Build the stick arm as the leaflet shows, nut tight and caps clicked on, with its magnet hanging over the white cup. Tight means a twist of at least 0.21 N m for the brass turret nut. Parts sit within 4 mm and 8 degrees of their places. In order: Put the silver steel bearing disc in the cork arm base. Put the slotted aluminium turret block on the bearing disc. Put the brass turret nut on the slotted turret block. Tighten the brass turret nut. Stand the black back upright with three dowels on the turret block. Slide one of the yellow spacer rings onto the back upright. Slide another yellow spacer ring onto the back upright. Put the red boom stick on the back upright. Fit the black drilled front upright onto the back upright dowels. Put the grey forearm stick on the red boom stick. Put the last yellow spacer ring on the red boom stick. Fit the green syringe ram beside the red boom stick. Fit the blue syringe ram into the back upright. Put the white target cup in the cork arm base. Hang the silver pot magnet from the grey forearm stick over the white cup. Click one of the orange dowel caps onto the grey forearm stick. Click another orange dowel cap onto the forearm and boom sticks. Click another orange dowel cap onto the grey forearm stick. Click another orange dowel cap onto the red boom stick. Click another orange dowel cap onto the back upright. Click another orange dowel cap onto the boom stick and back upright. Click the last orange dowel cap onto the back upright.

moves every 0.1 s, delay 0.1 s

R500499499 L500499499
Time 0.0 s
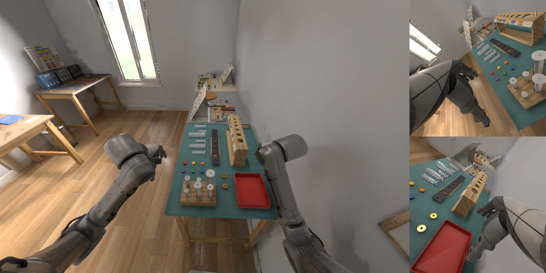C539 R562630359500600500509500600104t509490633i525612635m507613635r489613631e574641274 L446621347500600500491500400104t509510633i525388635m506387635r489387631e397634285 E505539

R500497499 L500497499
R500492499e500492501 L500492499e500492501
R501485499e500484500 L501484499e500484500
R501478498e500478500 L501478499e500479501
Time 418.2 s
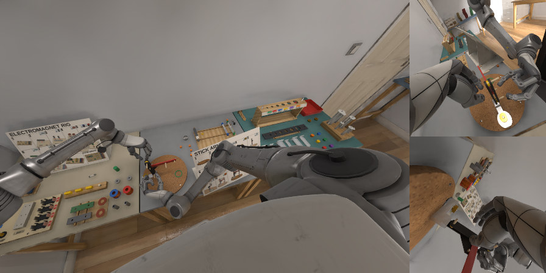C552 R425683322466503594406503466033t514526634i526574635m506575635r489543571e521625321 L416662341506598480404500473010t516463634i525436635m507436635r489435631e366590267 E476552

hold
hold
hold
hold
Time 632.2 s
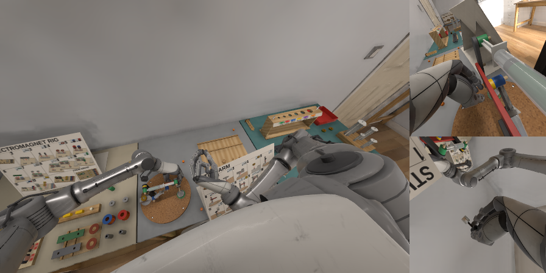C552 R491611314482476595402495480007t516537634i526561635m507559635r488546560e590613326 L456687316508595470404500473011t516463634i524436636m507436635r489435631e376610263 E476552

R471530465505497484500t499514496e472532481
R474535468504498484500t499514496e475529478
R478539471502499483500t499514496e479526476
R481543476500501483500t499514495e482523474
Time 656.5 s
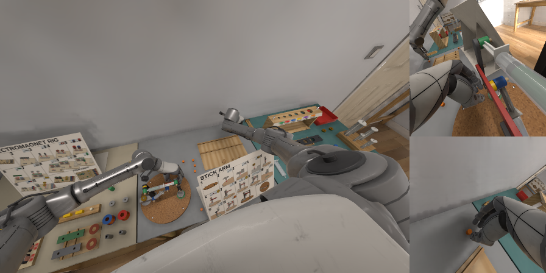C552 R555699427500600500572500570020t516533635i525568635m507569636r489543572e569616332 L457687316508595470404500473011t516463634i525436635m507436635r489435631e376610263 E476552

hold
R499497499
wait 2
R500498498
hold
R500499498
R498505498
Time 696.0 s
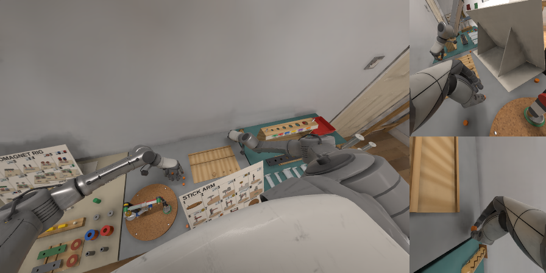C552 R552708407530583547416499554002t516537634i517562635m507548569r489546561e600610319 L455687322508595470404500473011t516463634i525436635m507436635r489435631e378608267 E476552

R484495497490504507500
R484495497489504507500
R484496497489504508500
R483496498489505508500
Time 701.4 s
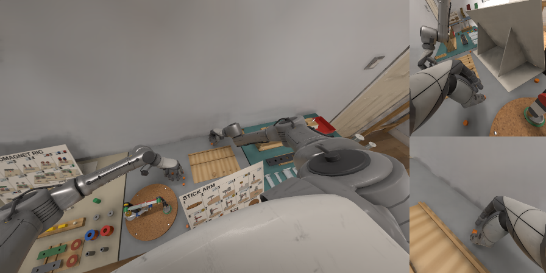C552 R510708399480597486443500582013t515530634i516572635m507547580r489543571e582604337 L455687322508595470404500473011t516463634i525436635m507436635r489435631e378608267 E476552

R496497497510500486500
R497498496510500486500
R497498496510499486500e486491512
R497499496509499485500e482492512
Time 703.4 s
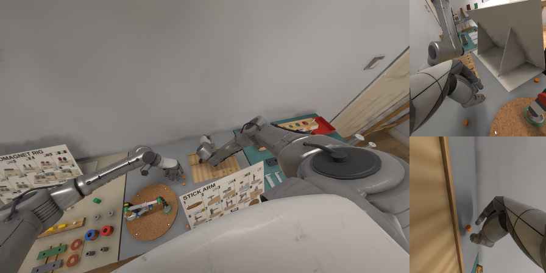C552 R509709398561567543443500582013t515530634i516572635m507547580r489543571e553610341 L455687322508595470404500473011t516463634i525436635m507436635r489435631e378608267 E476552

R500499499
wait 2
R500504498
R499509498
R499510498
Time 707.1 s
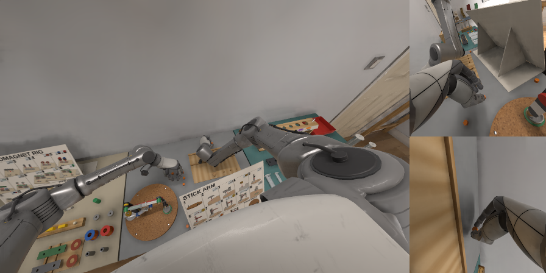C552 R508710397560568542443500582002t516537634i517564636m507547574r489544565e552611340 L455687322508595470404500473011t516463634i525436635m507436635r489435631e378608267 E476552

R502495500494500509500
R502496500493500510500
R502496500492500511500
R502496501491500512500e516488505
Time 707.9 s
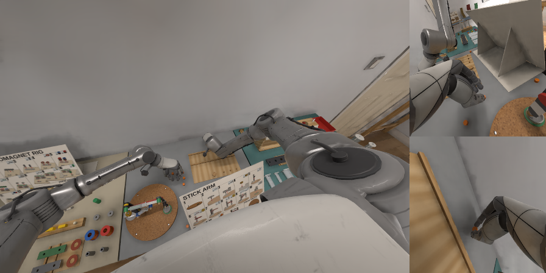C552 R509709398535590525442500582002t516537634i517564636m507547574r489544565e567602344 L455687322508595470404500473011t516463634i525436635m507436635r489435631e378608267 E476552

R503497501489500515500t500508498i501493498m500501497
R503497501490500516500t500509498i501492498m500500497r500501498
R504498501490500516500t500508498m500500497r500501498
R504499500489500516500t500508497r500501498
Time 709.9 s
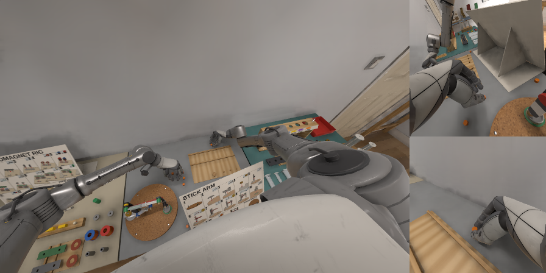C552 R510713398452582467442500582002t516537634i517564636m507548572r489545564e568616333 L455687322508595470404500473011t516463634i525436635m507436635r489435631e378608267 E476552

hold
hold
Rt500505499i501494498m500500499
Rt500504499i501495499m500500499
Rt500501500i500498500
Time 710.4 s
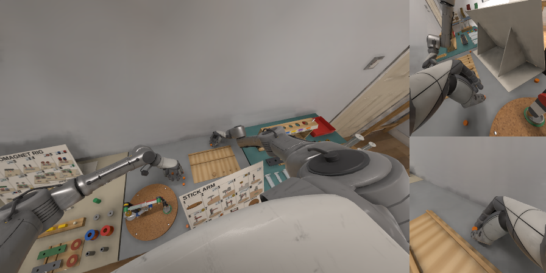C552 R510713398453582467443500582002t516537634i517564636m507548572r489545564e568616333 L455687322508595470404500473011t516463634i525436635m507436635r489435631e378608267 E476552

Rt500499500i500501500m500500501
hold
Rt500499500i500501500
Rt500498500i500501500
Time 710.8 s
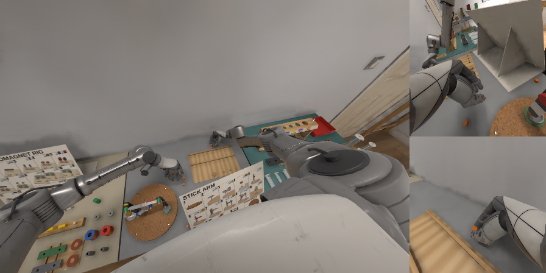C552 R510713398453582467443500582003t516537634i517566636m507548573r489545564e568616333 L455687322508595470404500473011t516463634i525436635m507436635r489435631e378608267 E476552

Rt499496500i499503500
Rt499491500i499507499m500500502r500499502
Rt498490500i499508499r500499504
Rt498490500m500500502r500499505
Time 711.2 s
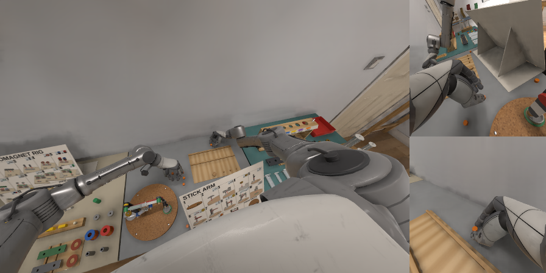C552 R510713398453582467443500582008t516534633i516569635m507548575r489545565e568616333 L455687322508595470404500473011t516463634i525436635m507436635r489435631e378608267 E476552

Rt499491501i500501500m499500502r500499504
R501496497i500498500m499500502r500499503
R501492497m500500502r500500502
R500489498t500499501i500498500m500500502
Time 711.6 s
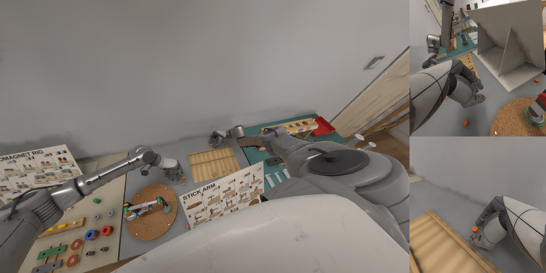C552 R510712398453582467443500582018t514526634i516573635m507547577r489543571e569615333 L455687322508595470404500473011t516463634i525436635m507436635r489435631e378608267 E476552

R499487498t501504500m500500502
R499490498502501497500t501505500m500500502
R499494497505502493500m500500502
R499496496506504492500
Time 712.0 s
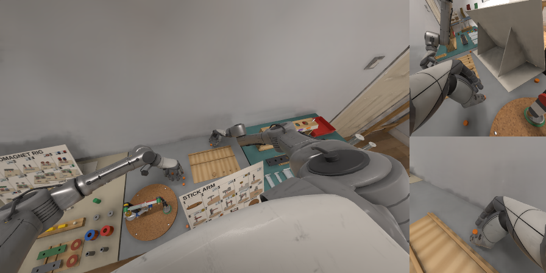C552 R510709398455584469443500582015t515529634i516572635m507547579r489544571e575611334 L455687322508595470404500473011t516463634i525436635m507436635r489435631e378608267 E476552

R499496497505505492500t500501500
R498496497505505492500
R498496497505506492500
R499497497505507492500
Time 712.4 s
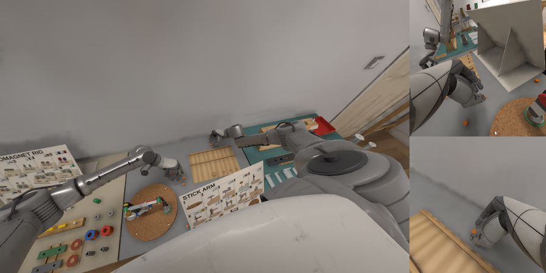C552 R510708398465592480451500587013t515530634i516571635m507547580r489544571e584608333 L455687322508595470404500473011t516463634i525436635m507436635r489435631e378608267 E476552

R498497498504507493500
R498496497504507493500
R498497497504508493500
R498497497503509493500e497498504
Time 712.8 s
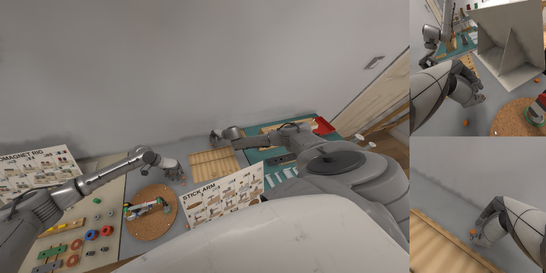C552 R510707397473595488459500591013t515530634i516571635m507547580r489544571e586608332 L455687322508595470404500473011t516463634i525436635m507436635r489435631e378608267 E476552

R498497498503509493500
R498497499503509493500
R498498497502510493500
R498497497502510493500
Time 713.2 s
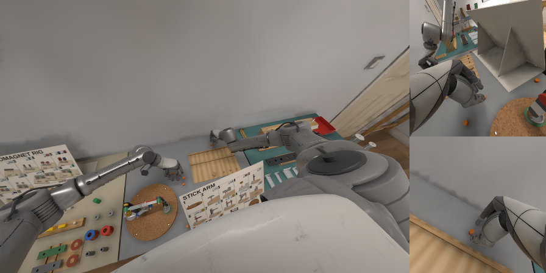C552 R510707397482598496475500597013t515530634i516571635m507547580r489544571e585607333 L455687322508595470404500473011t516463634i525436635m507436635r489435631e378608267 E476552

R498497498501510493500
R498498498501511494500
R498498498501512494500
R498498498500512494500e485502505
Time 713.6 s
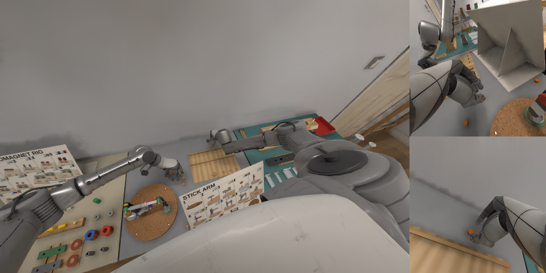C552 R510706397490599499489500599013t515530634i516571635m507547580r489544571e583608334 L455687322508595470404500473011t516463634i525436635m507436635r489435631e378608267 E476552

R498497499500512495500
R498498498500512495500
R499498498500513496500
R499498499500513497500
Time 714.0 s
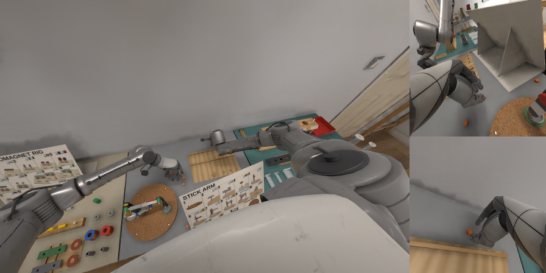C552 R510706397497600500507500600013t515530634i516571635m507547580r489544571e578609335 L455687322508595470404500473011t516463634i525436635m507436635r489435631e378608267 E476552

R499498499500512497500e485504503
R499498499500508498500
hold
hold
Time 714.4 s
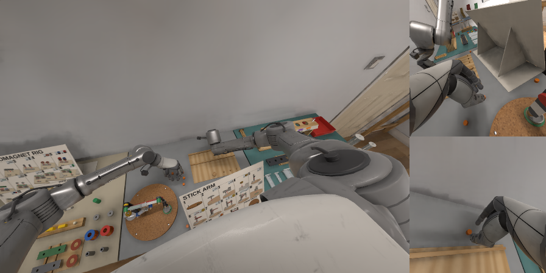C552 R510705397499600500521500598013t515530634i516571635m507547580r489544571e574611336 L455687322508595470404500473011t516463634i525436635m507436635r489435631e378608267 E476552

hold
Rt500499500i500502501m500500501
Rt498491502i500511502m499501510
Rt496477502i503524502m498515537
Rt495469500i506533499m497538550
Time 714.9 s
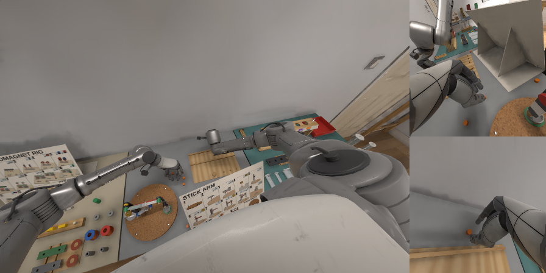C552 R509705397500600500521500598022t514525635i516578637m506547586r489544571e573611336 L455686322508595470404500473011t516463634i525436635m507436635r489435631e378608267 E476552

Rt495470497i506526498m499559542
Rt497480497i506515498m502545519
Ri504508499m503527503
Rm502513499
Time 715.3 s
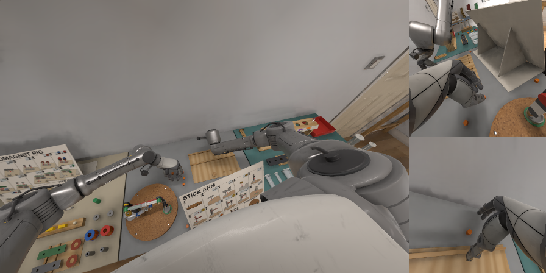C552 R509705397500600500521500598098t509492633i524610635m506603636r489544571e573611336 L455686322508595470404500473011t516463634i525436635m507436635r489435631e378608267 E476552

hold
hold
R498499498t501506501i500498500m500493500
R496499497500499499500t502510501i500495500m500489501
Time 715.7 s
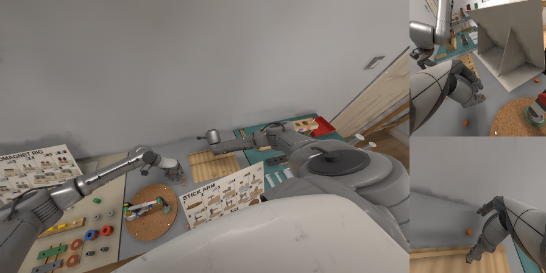C552 R509705397500600500521500598103t509491633i525610636m507611635r489544571e573611336 L455686322508595470404500473011t516463634i525436635m507436635r489435631e378608267 E476552

Rt502512501i500493500m500487501
Rt502511500i501495498m500489500
Rt502511500i501497498m500489500
Rt502511500i500496499m500489500
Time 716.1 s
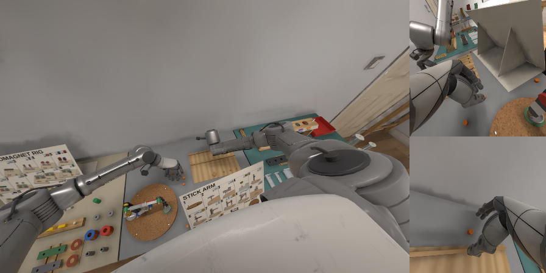C552 R509705397500600500520500598078t511504634i525600636m507597635r489544571e573611336 L455687322508595470404500473011t516463634i525436635m507436635r489435631e378608267 E476552

Rt502511500i500493500m500489500
Rt502510500i500490500m500489500
Rt502510500i500489500m500489500
Rt501509500i500489500m500489500
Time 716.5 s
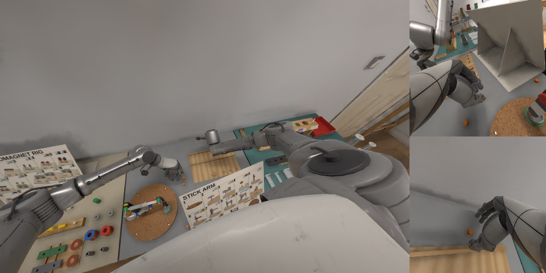C552 R509705397500600500520500598051t513519634i526590635m507581636r489544571e573611336 L455686322508595470404500473011t516463634i525436635m507436635r489435631e378608267 E476552

Rt501509500i500489500m500489500
Rt501508500i500489500m500494500
Rt501508500i500489500m500494500
Rt500502500i500489500
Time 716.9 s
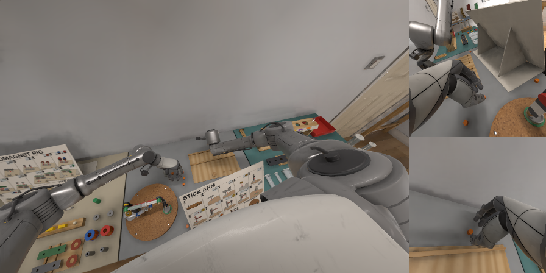C552 R509705397500600500520500598031t515528634i526578636m507572636r489544571e573611336 L455686322508595470404500473011t516463634i525436635m507436635r489435631e378608267 E476552

Rt500503500i500494500
Rt500499500i500499500
R500503498t500505499i500499499m500497499r500500499
R500509498500501500500t500501500i500498500m500500499r500499500
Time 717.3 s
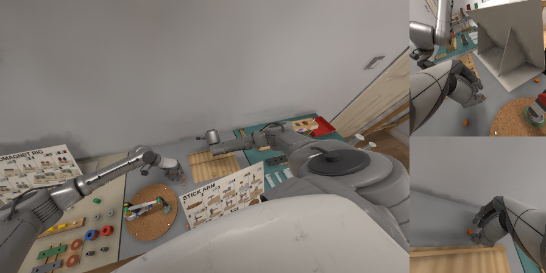C552 R509705397500600500520500598023t515530634i526571636m507568636r489544571e573611336 L455686322508595470404500473011t516463634i525436635m507436635r489435631e378608267 E476552

R500513499t500502500i500498500m500499500r500499500
R500512499t500505499i500496499m500498499r500500498
R500510498t500499500i500499500m500501500r500501500
R500508498t500499500m500502500
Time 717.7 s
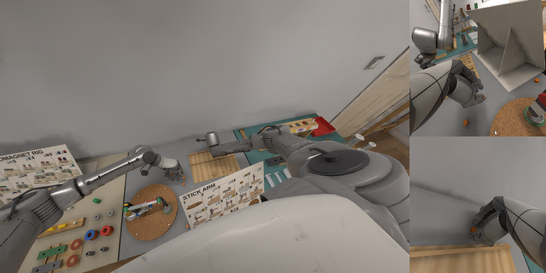C552 R509711397500600500521500598016t516535634i526567635m507566635r489543570e570614334 L455687322508595470404500473011t516463634i525436635m507436635r489435631e378608267 E476552

R500505498
Ri500501500r500500501
hold
Ri500498500m500499500
R500499500t500503500i500496500m500496500
Ri500495500
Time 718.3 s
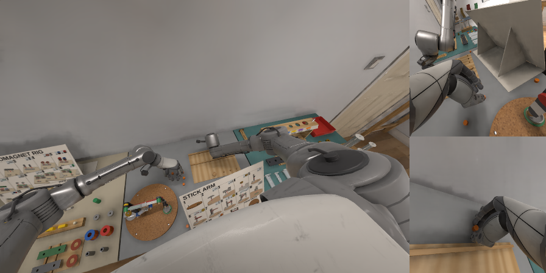C552 R509713396500600500521500598020t516533634i526568635m507569635r489544572e569615333 L455687322508595470404500473011t516463634i525436635m507436635r489435631e378608267 E476552

Ri500495500m500496500
Rt500503500i500495500m500496500
Ri500495500m500496501
R500499498t500503501i500494500m500496501
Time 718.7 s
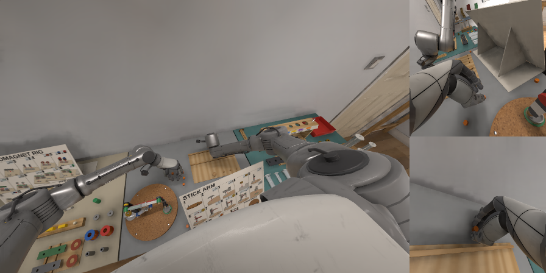C552 R509713397500600500521500598012t516536634i526563636m507564635r489544572e569615333 L455687322508595470404500473011t516463634i525436635m507436635r489435631e378608267 E476552

R500498498t500499501i500494500m500498500
R500498499t500503499i499498499m500498499r500500499
R500496499t501509497i499498498m500497498r500500497
R500492499t501511496
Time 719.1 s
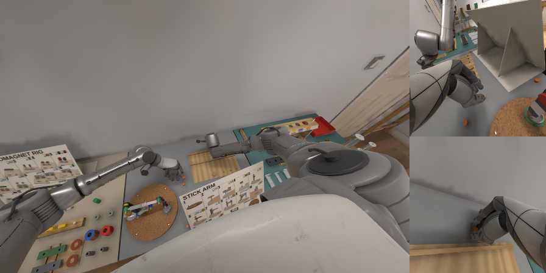C552 R509713397500600500521500598009t516535635i526558636m507561636r489544571e569615333 L455687322508595470404500473011t516463634i525436635m507436635r489435631e378608267 E476552

R500483499t501507498i499498499m500498499r500500497e504490507
R499477499t500505498m500497498r500500497
R499484499t500505499i499495499r500500497
R499494499t500506498i499495498r500500497
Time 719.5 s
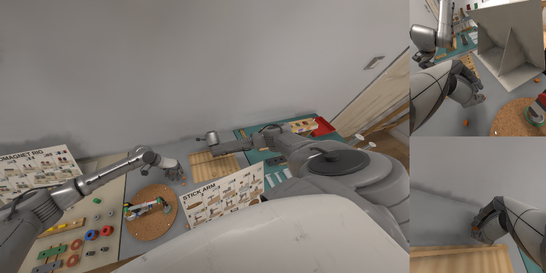C552 R509707397500600500521500598007t516538634i526561636m507561636r489544568e572612335 L455687322508595470404500473011t516463634i525436635m507436635r489435631e378608267 E476552

Rt500508498r500500497
R500498499500499500500t501509497r500501497
Rt501509498r500501497
R500499499t500508498
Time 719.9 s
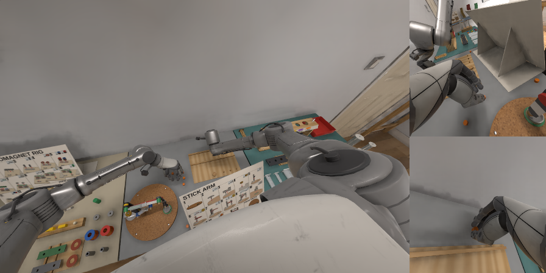C552 R508705397500600500521500598007t516537634i526560635m507561635r489544564e573611336 L455687322508595470404500473011t516463634i525436635m507436635r489435631e378608267 E476552

R501497499t500508498r500501498 L498500497
R503483497502497498500t500508497m499496498 L488504490
R508468495505493496500 L477508481500501500500
R516458491508489495500t500508497r500501499e530476505 L469512473
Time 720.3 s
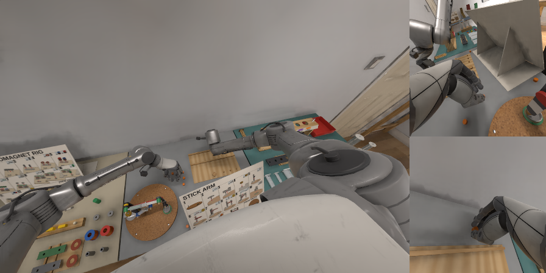C552 R509703396501600501519499598007t516538634i526560635m507561635r489546561e574610336 L453687321508595470404500473011t516463634i525436635m507436635r489435631e377608265 E476552

R524455487510487495500t500508498e539472501 L466513468500501500500
R529455485511487496500t500507498e543471496 L471512466
R531457484511487498500t500507498e544470492 L480509466500501500500
R532458484511486498500t500508498e544468488 L492505471
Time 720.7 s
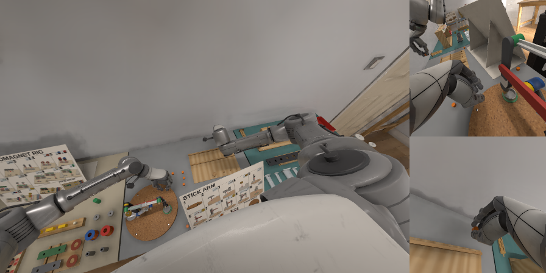C552 R519684393507598516501484599007t517538634i526560635m506561635r489546560e591599336 L440693309508595470403500474011t516463634i525436635m507436635r489435631e369608254 E476552

R533458484512486499500t500508498m500497499e543466485 L501501477
R534459484512487499500t500508498 L503499487
R534460484511487500500t500508498 L501499495
R533459484512487500500t500507498
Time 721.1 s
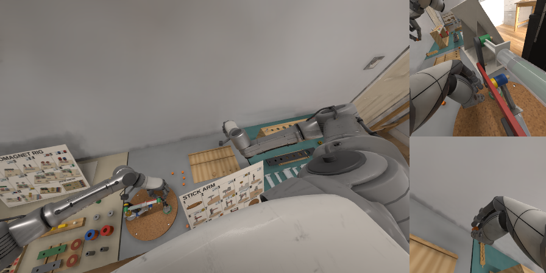C552 R532666387504594535481467592007t517538634i526560635m506561635r489546560e610584330 L438694300508595470403500475011t516463634i525436635m507436635r489435631e365608247 E476552

R532459482512487500500t500507498
R527461479513487499500t499507498e528456478
R521463477514487498500t499507498
R513466474514487497500t499507498
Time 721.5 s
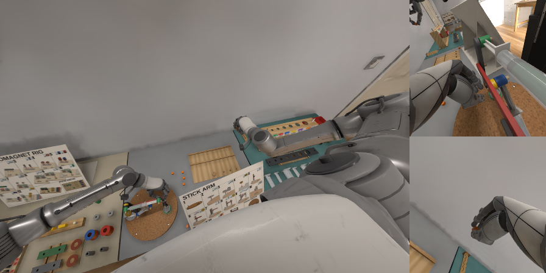C552 R544648381497586551464451580007t517538634i526560635m506561635r489546560e624566319 L438694300508595470403500475011t516463634i525436635m507436635r489435631e365608247 E476552

R507469473514487497500t499507498
R500473471514488496500t499507498
R493476469514489495500t499507498
R487478468515489494500t499507498
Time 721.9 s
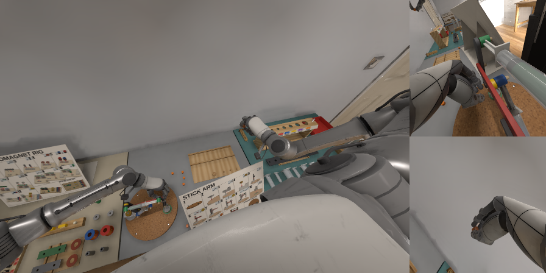C552 R548634370490574567449439560007t517538634i526560635m506561635r489546560e630555312 L438694300508595470403500475011t516463634i525436635m507436635r489435631e365608247 E476552

R482481466515490494500t499507498
R476485464515490493500t499507498
R470487464515491493500t499507498e496525505
R466489463516491493500t499507498e492533508
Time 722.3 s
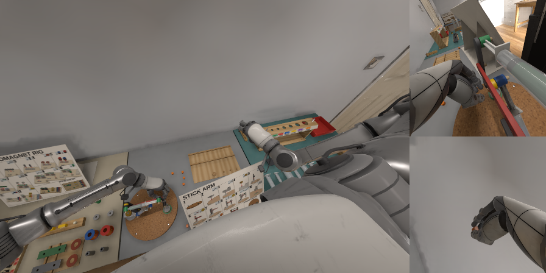C552 R540626357486559580435434537007t517538634i526560635m506561635r489546560e630557311 L438694300508595470403500475011t516463634i525436635m507436635r489435631e365608247 E476552

R462491462516492492500t499507498
R460494463515493492500t499507498
R458496463515493492500t499507498
R457497464514493493500t499508498e476555505
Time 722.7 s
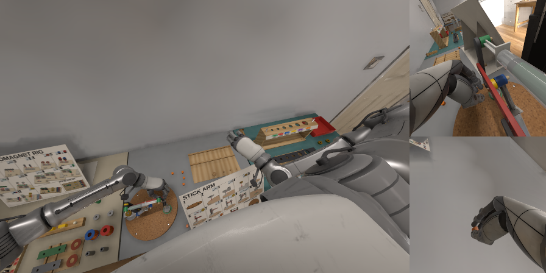C552 R525621342482541589424436515007t517538634i526560635m506561635r489546560e626574313 L438694300508595470403500475011t516463634i525436635m507436635r489435631e365608247 E476552

R456498464514494493500t498508498e471556504
R455500466513494493500t498507498e467555501
R454502466513494493500t498507498e464554499
R455503466513495492500t498507497e461551497
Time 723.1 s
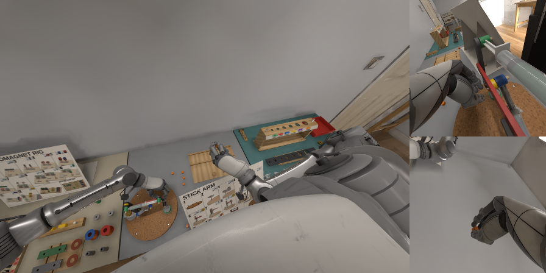C552 R503620326478522595417445494006t517538634i526560635m506561635r489546560e611605314 L438694300508595470403500475011t516463634i525436635m507436635r489435631e365608247 E476552

R455503466513495492500t498507497e459546495
R456504466512495492500t498508498e458541493
R456506467512495491500t498507498e458538492
R456508466512495491500t498507498e458534490
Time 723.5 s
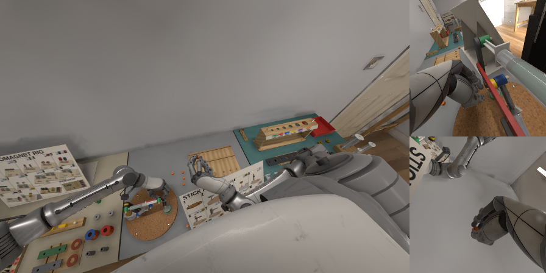C552 R487621315475509596412456481006t517538633i526560635m506561635r489546560e598620311 L438694300508595470403500475011t516463634i525436635m507436635r489435631e365608247 E476552

R457510466512495490500t498507498e458530488
R458512466511495489500t498508498e459526487
R459515466511495488500t498508498e460524485
R461518467511496487500t498508498e462521482
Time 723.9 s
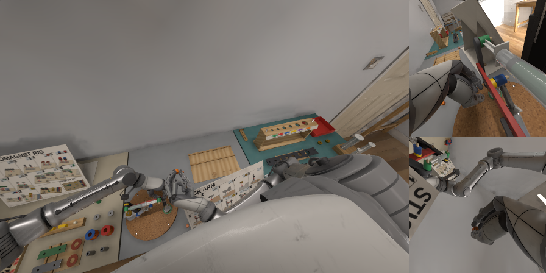C552 R468624301469495595409474469006t517538634i526560635m506561635r489546560e579634305 L438694300508595470403500475011t516463634i525436635m507436635r489435631e366608247 E476552

R463522467510497486500t498507497e465519479
R466527467509498485500t497507497e468517476
R470532469508499484500t497507497e471515474
R477537473506500483500t497507498
